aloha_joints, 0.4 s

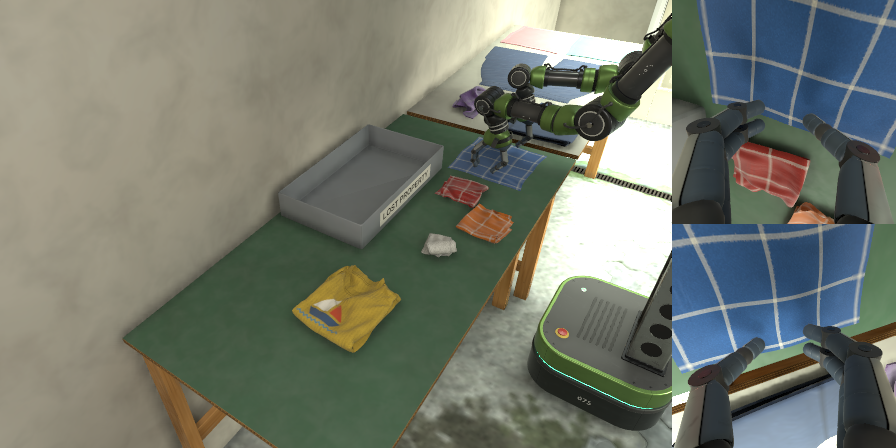R joints -13 17 70 10 -111 20, 540 -102 40, 24 0 -97, 97 -11 24, 42, tips 0 -30 146, 12 29 147, -12 29 147. L joints -12 18 68 9 -110 19, 548 109 38, 24 0 -97, -97 -10 -24, 42, tips 0 30 145, 12 -29 147, -12 -29 146. Torso joints 738. Base. Camera 31 1598 1004, 48 -61 -62, -80 -59 -4
[-0.215, 0.317, 1.182, 0.165, -1.924, 0.330, 0.33, 0.000, 0.030, 0.145, 0.012, -0.029, 0.147, -0.012, -0.029, 0.146, -0.230, 0.295, 1.218, 0.181, -1.934, 0.354, 0.33, 0.000, -0.030, 0.146, 0.012, 0.029, 0.147, -0.012, 0.029, 0.147, 0.738, 0.000, 0.000, 0.000]

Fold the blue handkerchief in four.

[-0.208, 0.448, 0.925, 0.189, -1.936, 0.320, 0.33, 0.000, 0.030, 0.145, 0.012, -0.029, 0.147, -0.012, -0.029, 0.146, -0.216, 0.417, 0.980, 0.200, -1.954, 0.340, 0.34, 0.000, -0.030, 0.146, 0.012, 0.029, 0.146, -0.012, 0.029, 0.147, 0.738, 0.000, 0.000, 0.000]
